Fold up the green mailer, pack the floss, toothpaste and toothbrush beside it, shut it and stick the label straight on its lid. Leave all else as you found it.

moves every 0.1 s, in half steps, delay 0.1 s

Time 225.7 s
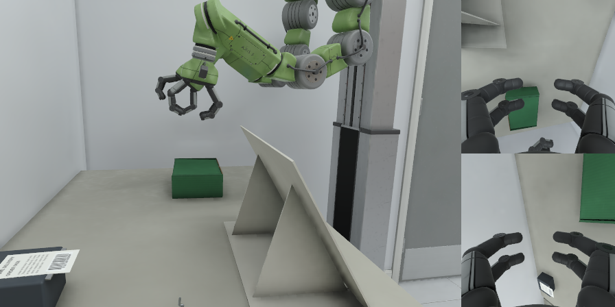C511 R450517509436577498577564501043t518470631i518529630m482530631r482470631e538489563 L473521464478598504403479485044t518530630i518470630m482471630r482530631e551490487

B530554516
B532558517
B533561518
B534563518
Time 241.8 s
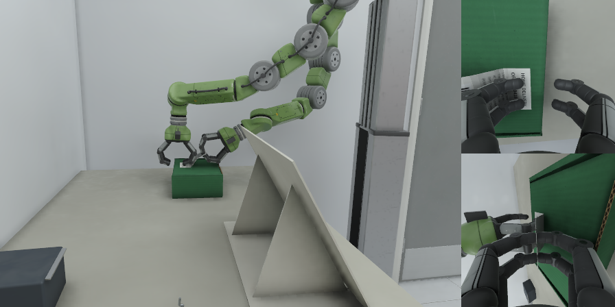C511 R475563551414550490550586505000t518493629i518504630m482505630r482493630e586511604 L453572548494600499401494489043t518530630i518471630m482471630r482530631e529492530

R502496500t500502499i500497499m500497499r500505498 Lm500495504
R504494499t500499500i500501500m500501500r500499500 Li500496503
Rt500498500i500502500m500502500r500498500 Lm500495504
Rt500497500i500502500m500503500r500497500 Lm500494504
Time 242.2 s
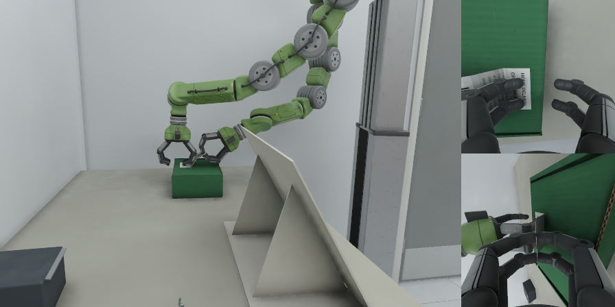C511 R475562551414550490550586506000t518491630i518505631m482506631r482492630e586511604 L453572548494600499401494489043t518530630i518471630m482471630r482530631e529492530

Rt500497500i500502500r500497500 Li500496503
Rt500494500i500509500m500509500r500493500 Lm500494504
Rt500493500i500513499m500513499r500492500
R502498502i500510499m500514499
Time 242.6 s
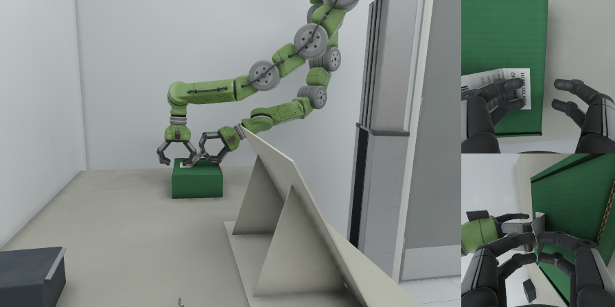C511 R475562550414550490550586506005t518488630i518509631m482509631r482488630e586511604 L453572548494600499401494489044t518530630i518471631m482471630r482530631e529492530

R510498502i500505500m500511499
R517496504t500499501
R523496503m500502500 Li500496503m500493504
R529492502m500498498 Li500496503
